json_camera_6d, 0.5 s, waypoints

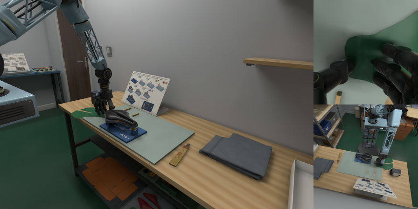R -366 53 1155, -6 93 35, -87 -22 43, 32, tips 0 -30 176, 30 34 179, 0 25 178, -30 25 178. Base. Camera 514, 4 -93 -36
{"arm": {"position": [-0.366, 0.053, 1.155], "rotation": [-0.483, 0.285, -0.828, -0.874, -0.218, 0.435], "gripper": 0.032, "thumb": [0.000, -0.030, 0.176], "index": [0.030, 0.034, 0.179], "middle": [0.000, 0.025, 0.178], "ring": [-0.030, 0.025, 0.178]}, "base": [0.000, 0.000, 0.000]}

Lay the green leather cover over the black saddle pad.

{"arm": {"position": [-0.356, 0.063, 1.153], "rotation": [-0.481, 0.287, -0.828, -0.875, -0.217, 0.433], "gripper": 0.000, "thumb": [0.000, 0.000, 0.164], "index": [0.030, 0.011, 0.173], "middle": [0.000, 0.010, 0.173], "ring": [-0.030, 0.009, 0.173]}, "base": [0.001, 0.000, 0.000]}
